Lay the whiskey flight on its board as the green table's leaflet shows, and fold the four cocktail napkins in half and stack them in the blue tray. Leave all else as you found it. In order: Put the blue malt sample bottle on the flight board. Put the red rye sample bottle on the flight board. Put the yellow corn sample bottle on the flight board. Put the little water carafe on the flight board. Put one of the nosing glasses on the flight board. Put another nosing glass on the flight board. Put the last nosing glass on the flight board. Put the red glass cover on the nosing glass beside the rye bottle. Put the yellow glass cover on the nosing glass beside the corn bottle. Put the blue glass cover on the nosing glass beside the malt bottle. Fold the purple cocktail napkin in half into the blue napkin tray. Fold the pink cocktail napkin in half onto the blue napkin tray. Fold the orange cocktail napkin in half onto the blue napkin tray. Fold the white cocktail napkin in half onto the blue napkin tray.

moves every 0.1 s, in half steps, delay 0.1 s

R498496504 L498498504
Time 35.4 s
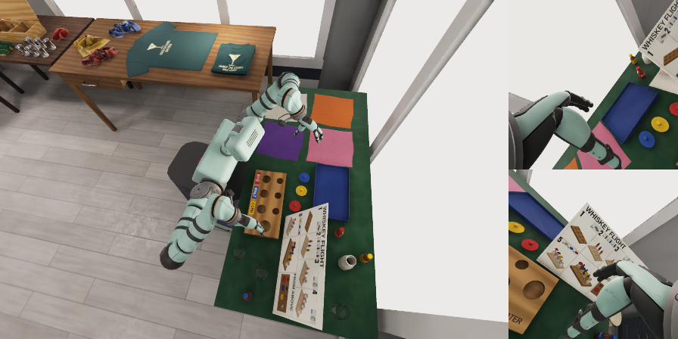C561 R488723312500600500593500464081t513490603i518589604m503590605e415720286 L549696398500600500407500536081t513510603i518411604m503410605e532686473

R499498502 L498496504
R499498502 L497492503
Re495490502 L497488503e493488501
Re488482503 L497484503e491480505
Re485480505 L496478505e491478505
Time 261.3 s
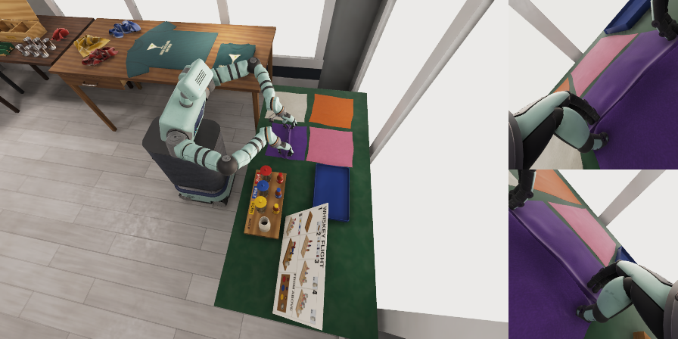C561 R533779433504600499598496482033t512514605i518559605m503560605e461719381 L542779480504600499402504519018t513478603i518450603m504445603e490722554

Rt502515497i500491498m500495499 Lt500495499m500504500
Rt501503500i500501500m500500501 Lt500499500i500502500m500503500
Rt500502500i500501500m500500501 Lt500502501i500501501m500502501
Rt500504500i500498500m500499500 Lt499504502i500499502
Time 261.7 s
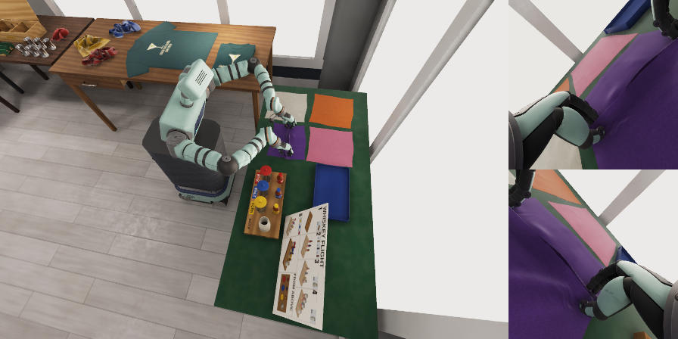C561 R533779432504600499598496482022t513522603i518555604m503557605e461719381 L542779480504600499402505519007t514472602i518454603m504449603e490722554

Rt500505499m500497499 Lm500501501
Li500500501m500502500
Rt500502500 Lm500502500
Rt500499500
Rt500498501i500501501 Lt500503501
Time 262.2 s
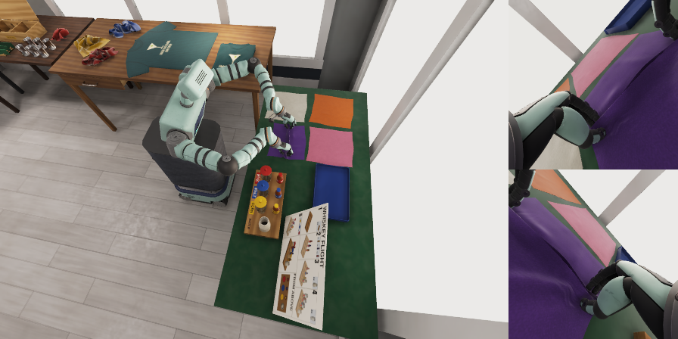C561 R533779432505600499598495482016t513525603i518553605m503555604e461719380 L542779480505600499402505519008t513473603i518453605m504452605e490722554

hold
Rt500497501m500500501 Lt499504501
hold
R498500499500502504500m500499500 L500500500502500505500
R498500499502502512500t500498501 L500500500503500512500
R497500501502500510500t500503500i500496499m500497499 L497500501502500510500t500499500i500503499m500502500
R496500500t501509498i500493498m500496499 Lt501492498i500507498m500504499
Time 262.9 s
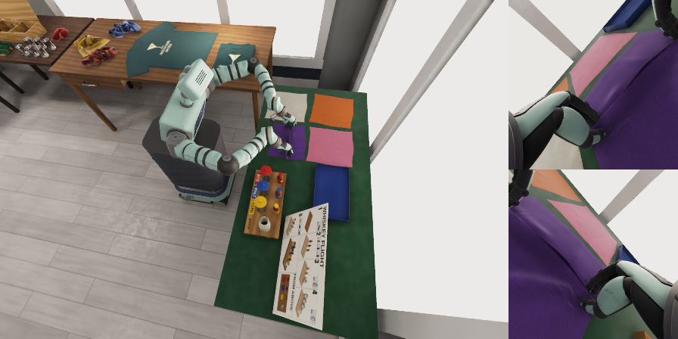C561 R533779432500600500598500481017t513524604i518553605m503554605e461718381 L542779480499600500402499519010t513475604i518453605m504452605e490721553

R493500501t501515496i499489497m500495499 Lt501486496i499510496m500505498
R493498501m500495499 L496498500t501487496i499508497m500505498
R493498501t500508497i500494498m500496499
R493498501t500507497i500494498m500497499 L497498501i500507498
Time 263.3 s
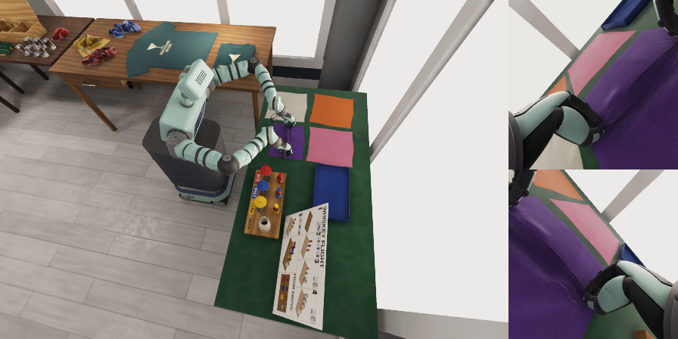C561 R532779433499600500598501481002t514534602i517546603m503550604e461718381 L542779480499600501402498519000t513470603i517458604m504456603e490721553

R494498500m500497499 L496498500t501490497i500508497m500502500
R493498501i499493498 Lt501489497i500509497
Rt501508498 Lm500503500
R496498500m500497500 Lt501488496i499510496
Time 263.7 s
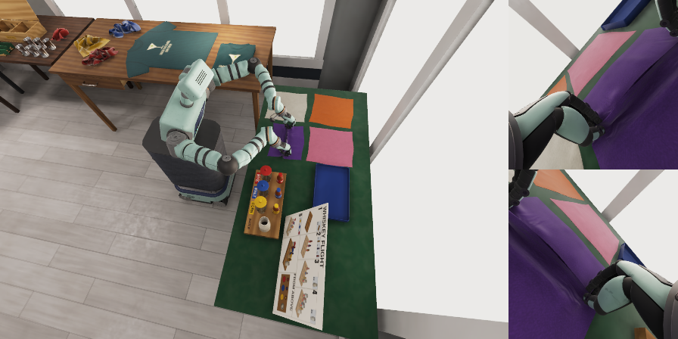C561 R531779433499600500598501481000t514534602i517546604m503547603e461718381 L542779480499600501402499519000t514469603i518458605m503458603e490721553

Rt501509497i500493497 Li498510496m500504499
R498498499i500492497m500496499 Lt500487495
Rt501510496i500491497 Li498511496
L497500501t501486495m501503499
hold
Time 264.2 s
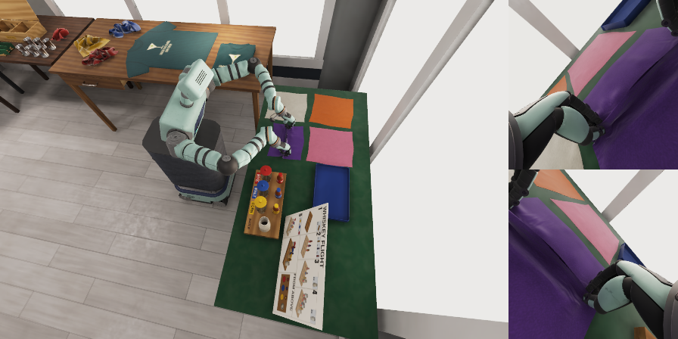C561 R531779433499600500598501481000t514534602i517546604m503547604e461718381 L542779480499600501402499519000t514470604i518458605m503460604e490721553

Rm501496499 Li498511495
Lm500503499
Lt500484494i496511495m500505498
Ri499491497 Lt500484495
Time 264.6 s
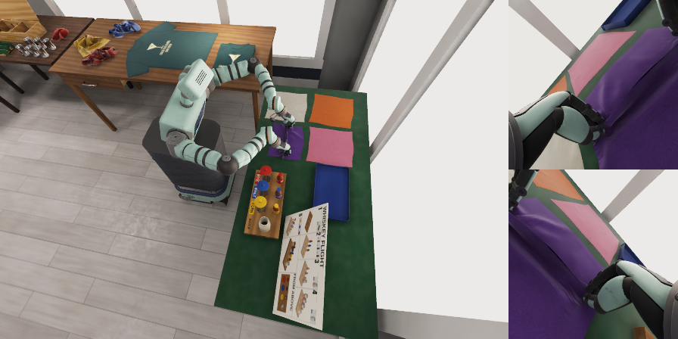C561 R531779433499600500598501481000t514534603i517546604m504546605e461718381 L541779480499600501402499519000t514470604i522460605m504460604e490721553

Rm500496498
Rt501511496
Ri500491496 Lt500484494m500505498
R498498499 L498498499
R498494499 L498494499
R498488499 L498490499t500483494i494512495
R497482501 L497484501
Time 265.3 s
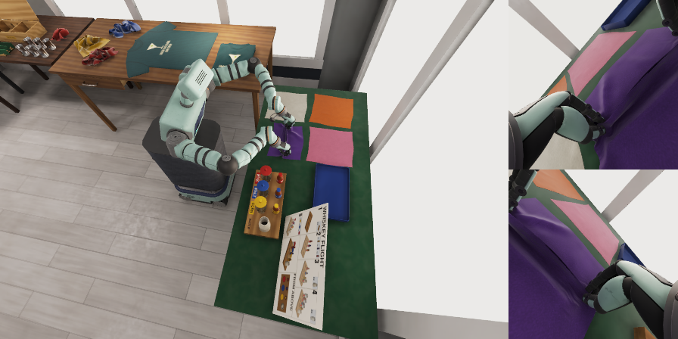C561 R531779433499600500598501481000t514534603i517545605m504546604e461718381 L542779480498600501402498519000t514469604i522459605m503461605e490721553

R496480500 L497480501
R496480500e500490504 L497480501498500499500m501505498
R498482499e500490504 L497480501
R498482499 L498480499
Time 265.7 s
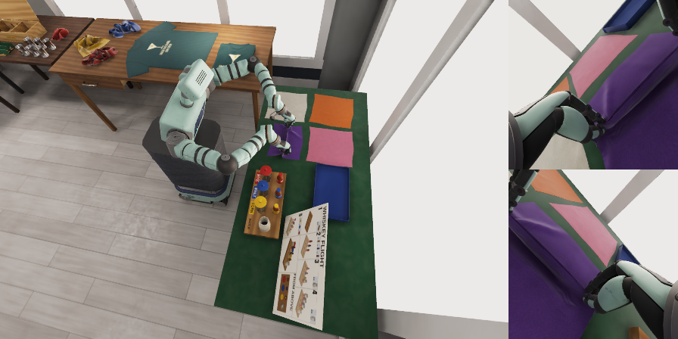C561 R531775433499600500598501481000t514534603i517545605m504546604e460715381 L541775480499600500402499519000t514469604i522460605m504461605e490719554

R498482499 L498482499501500498500
R498484499 L498484499
R498488499 L497488501
R498490499 L497490501
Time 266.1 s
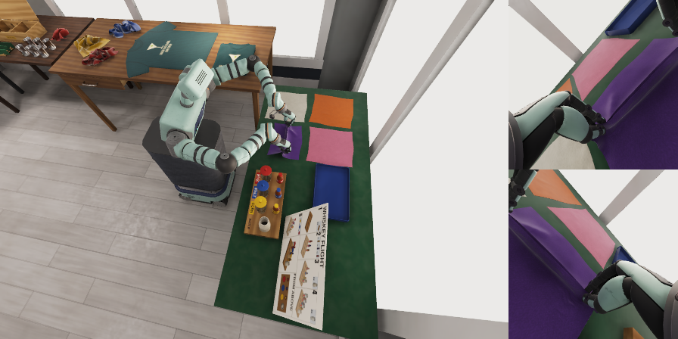C561 R531772433499600500598501481000t514534603i517545605m504546604e460713381 L542772480500600500402500519000t514469604i522460605m504461605e489718554

hold
hold
hold
R497494501 L498494499
R497488501 L497488501
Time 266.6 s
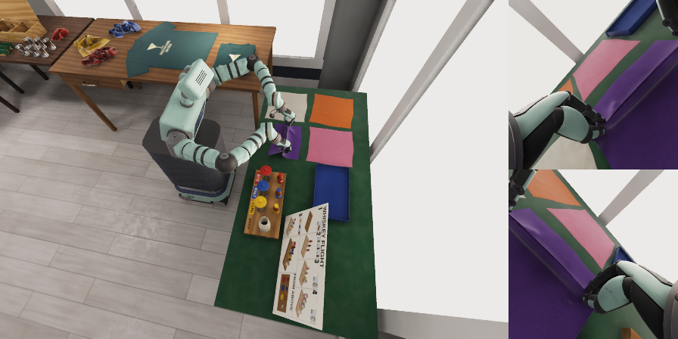C561 R531771433499600500598501481000t514534603i517545605m504546604e460713381 L542771480499600500402499519000t514469604i522460605m504461605e489718554

R496480498501500498500 L497480501
R496474498 L497474501
R497468501 L497470501
R497466501 L497466501
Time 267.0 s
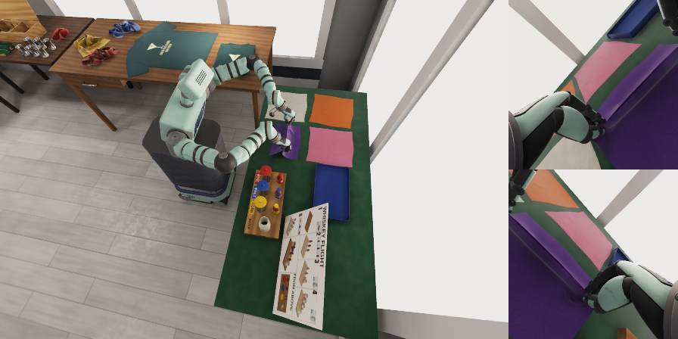C561 R531767433500600500598501481000t514534603i517545605m504546604e459711380 L541767480500600500402500519000t514469604i522460605m504461605e489715554

R497464501 L498464499
R498464499 L498464499
R498464499 L497462501
R498462499 L497462501
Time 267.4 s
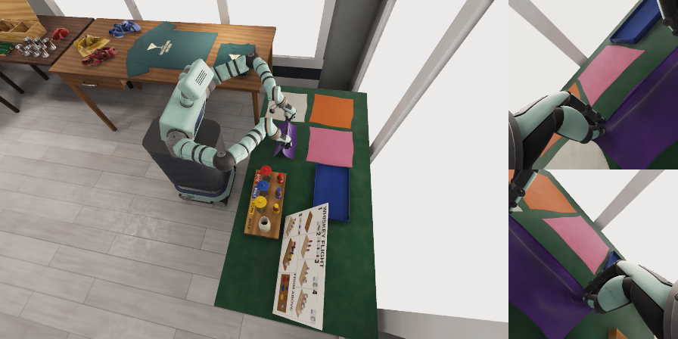C561 R531761433499600500598501481000t514534603i517545605m504546604e458708380 L542761480500600500402500519000t514469604i522460605m504461605e488713554

R496464500 L497464501
R496464500 L496464498
R498462499 L498464499
R498464499 L498464499
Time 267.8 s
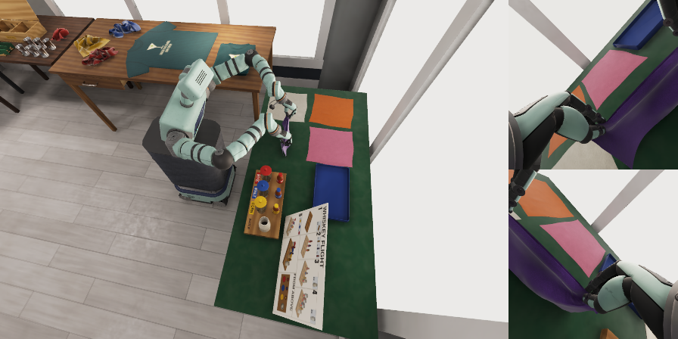C561 R531753433500600500598500481000t514534603i517545605m504546604e457704381 L541753480500600500402500519000t514469604i522460605m504461605e488709554

R498464499 L497464501
R496464500 L497464501e495482496
R496468500 L497466501
R498472499 L497472501
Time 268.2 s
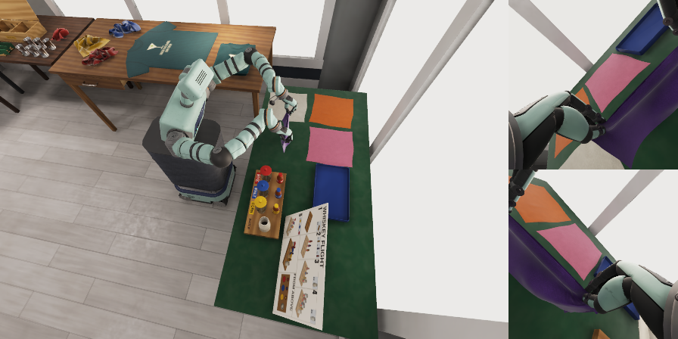C561 R531745433499600500598501481000t514534603i517545605m504546604e456700382 L541745480500600500402500519000t514469604i522460605m504461605e486704553

R498480499 L497480501
R497486501 L498486499
hold
hold
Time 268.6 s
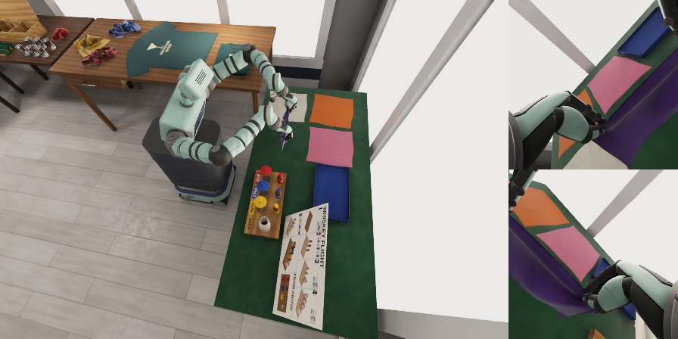C561 R531741433499600500598501481000t514534603i517545605m504546604e456699382 L542742480499600500402499519000t514469604i522460605m504461605e486703552

hold
hold
hold
hold
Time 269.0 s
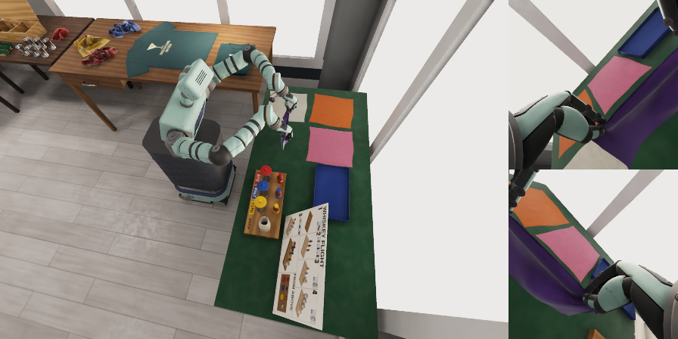C561 R531741433499600500598501481000t514534603i517545605m504546604e456699382 L541742480499600500402499519000t514469604i522460605m504461605e486703552

hold
hold
hold
hold
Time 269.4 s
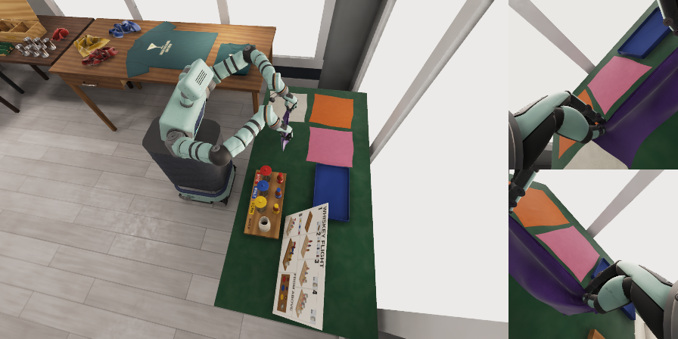C561 R531742433499600500598501481000t514534603i517545605m504546604e456699382 L541742480499600500402499519000t514469604i522460605m504461605e486703552

hold
hold
hold
hold
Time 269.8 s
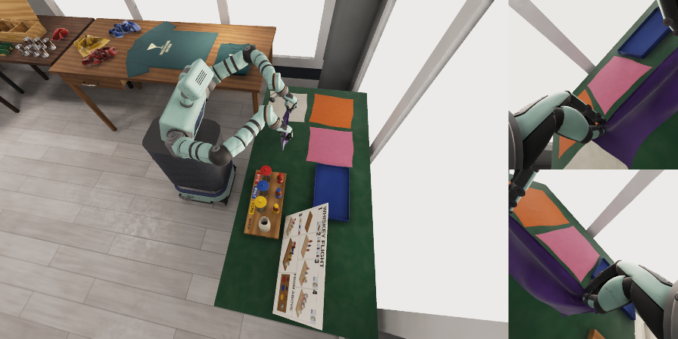C561 R531742433499600500598501481000t514534603i517545605m504546604e456699382 L541742480499600500402499519000t514469604i522460605m504461605e486703552

hold
hold
B505497500
B515492499
B526487499
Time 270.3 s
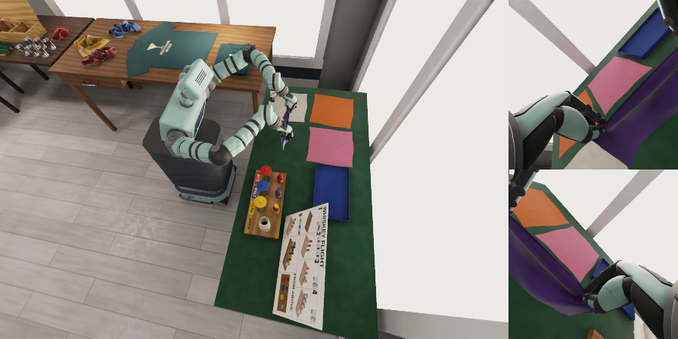C561 R531741432500600500598500481000t514534603i517545605m504546604e457699381 L542741480500600500402500519000t514469604i522460605m504461605e487703552

B536482498
B544478497
R500498496 B549476497
B551474497
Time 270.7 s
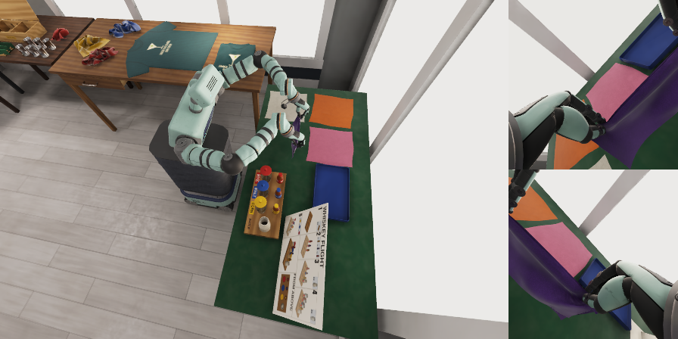C561 R547742419499600500598501480000t514534603i517545605m504546604e470700371 L558742466499600500402499519000t514469604i522460605m504461605e501703540

B551474497
B548476498
B542479498
B533483498
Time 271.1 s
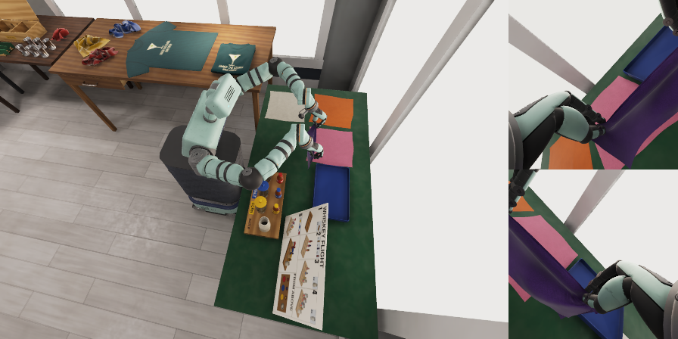C561 R568742400499600501598501479000t514534603i517545605m504546604e492699351 L579742447499600500402499520000t514469604i522460605m504461605e525703521

B524488499
B513494499
hold
hold
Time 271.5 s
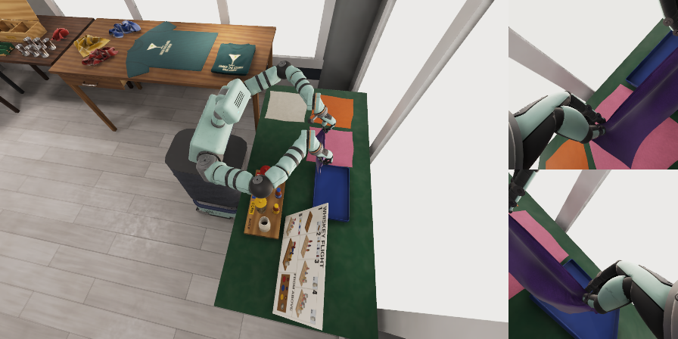C561 R573742395499600501598501479000t514534603i517545605m504546604e497699346 L585742442499600500402499521000t514469604i522460605m504461605e531703516

hold
hold
hold
hold
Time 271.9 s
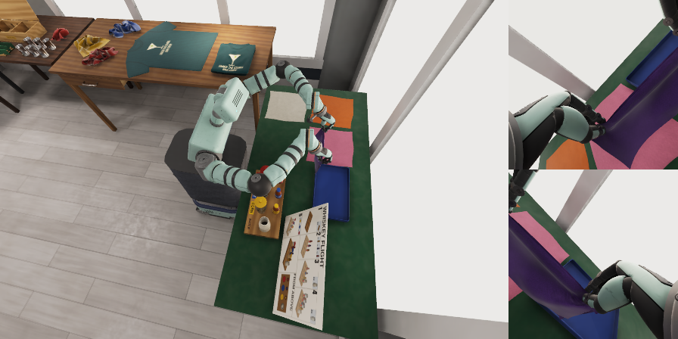C561 R573742396499600500598501479000t514534603i517545605m504546604e497699346 L585742443499600500402499521000t514469604i522460605m504461605e531703516

hold
hold
hold
R498498499
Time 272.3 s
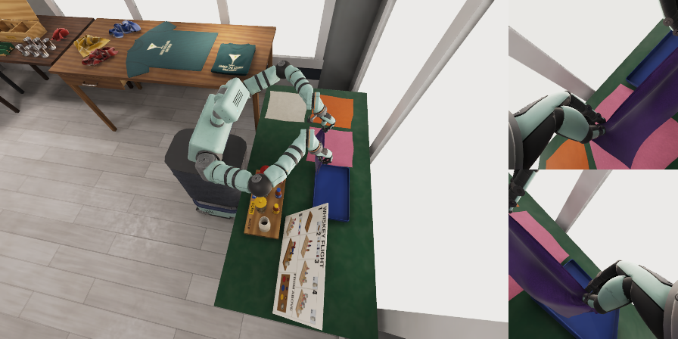C561 R573741396500600500598501479000t514534603i517545605m504546604e497699346 L585742443500600500402500521000t514469604i522460605m504461605e531703516

hold
hold
hold
hold
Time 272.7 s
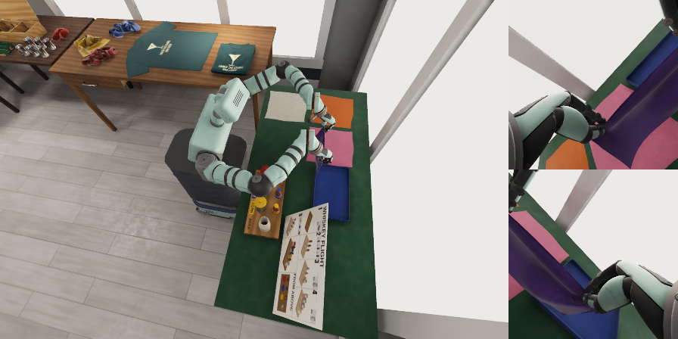C561 R573742396499600500598501479000t514534603i517545605m504546604e497699346 L585742443499600500402499521000t514469604i522460605m504461605e531703516

hold
hold
hold
hold
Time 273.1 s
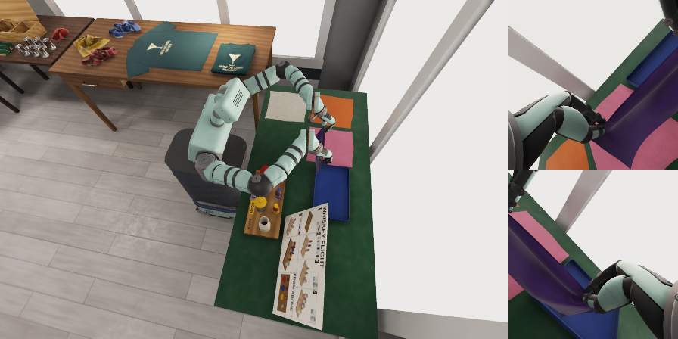C561 R573742396499600500598501479000t514534603i517545605m504546604e497699346 L585742443499600500402499521000t514469604i522460605m504461605e531703516

hold
hold
hold
hold
hold
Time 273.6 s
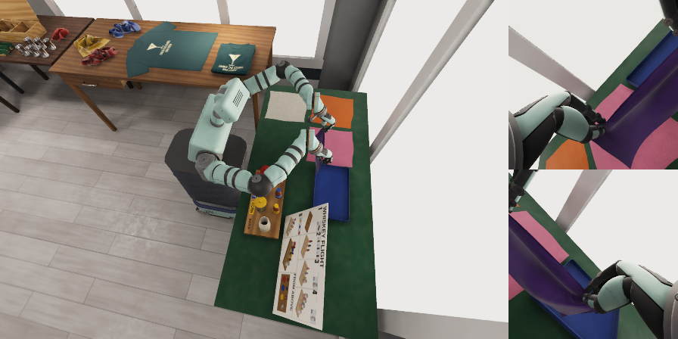C561 R573742396499600500598501479000t514534603i517545605m504546604e497699346 L585742443499600500402499521000t514469604i522460605m504461605e531703516

hold
R500496496 L500498496
R502496490499500497500 L500496489499500497500
R503496482499502493500 L503496482499502493500
R505496472498502490500 L505494474498502490500
R509496463498502490500 L508494464498502490500
